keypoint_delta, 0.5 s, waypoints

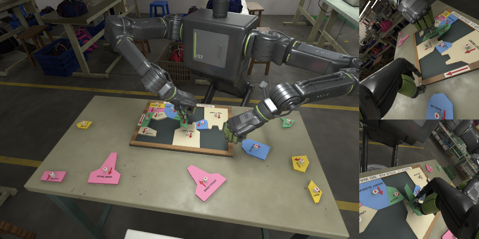R 6 537 595, 2 100 0, 95 -2 32, 2, tips 15 33 125, 16 56 126, 6 45 65, -10 41 57, -22 41 52. L 178 547 471, -2 100 1, 100 2 3, 14, tips 15 -26 124, 15 -68 126, 7 -43 74, -10 -40 66, -21 -39 59. Base. Camera 608, -2 69 73, 100 3 0

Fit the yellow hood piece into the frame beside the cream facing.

R630505460504500502496500498t501509498i501492498m500500500r500500500l500499501 L641500450494500483502500517t500500500i500499500m500500499r500500500l500500500 B500500500
